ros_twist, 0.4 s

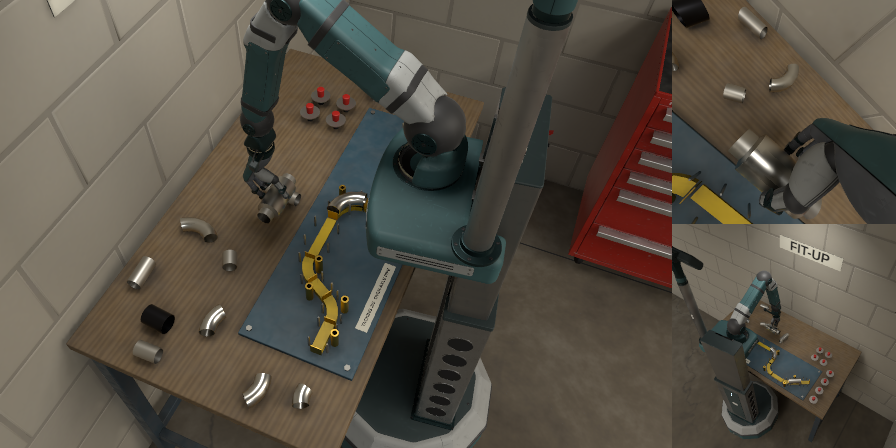R 423 -52 979, -59 9 -80, 80 -12 -59, 34, tips 15 12 124, 16 78 126, 7 44 63. Base. Camera 14 849 2162, 16 -58 -80, -96 -27 0

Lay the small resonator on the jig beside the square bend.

twist: {linear: {x: -0.206, y: 0.018, z: -0.006}, angular: {x: 0.00, y: 0.00, z: 0.00}}
gripper: {position: 0.019}
thumb: {thumb_x: 0.000, thumb_y: 0.000, thumb_z: 0.000}
index: {index_x: 0.000, index_y: 0.000, index_z: 0.000}
middle: {middle_x: 0.000, middle_y: 0.000, middle_z: 0.000}
cmd_vel: {linear: {x: 0.000, y: 0.000}, angular: {z: 0.000}}
